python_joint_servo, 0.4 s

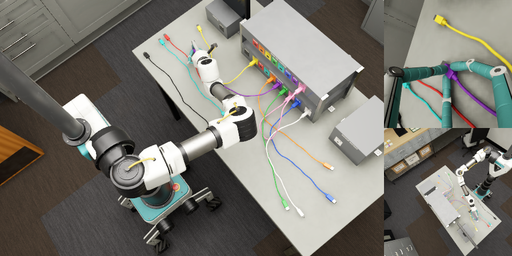R joints 80 12 -123 86 -1 -6 -95, 561 282 14, 23 77 -59, -17 -57 -81, 8, tips 0 -7 197, 11 4 199, -11 4 199. Torso joints 396. Base. Camera 144 -611 1428, 11 38 -92, 79 -60 -15
arm.servo_j([1.398, 0.204, -2.150, 1.503, -0.021, -0.113, -1.655])
arm.gripper.move(0.008)
arm.move_thumb(0.000, -0.007, 0.197)
arm.move_index(0.011, 0.004, 0.199)
arm.move_middle(-0.011, 0.004, 0.199)
torso.move(0.396)
base.move(0.000, 0.000, 0.000)

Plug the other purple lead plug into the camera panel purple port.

arm.servo_j([1.413, 0.209, -2.152, 1.529, -0.015, -0.140, -1.641])
arm.gripper.move(0.017)
arm.move_thumb(0.000, 0.008, 0.191)
arm.move_index(-0.017, -0.008, 0.185)
arm.move_middle(0.017, -0.009, 0.185)
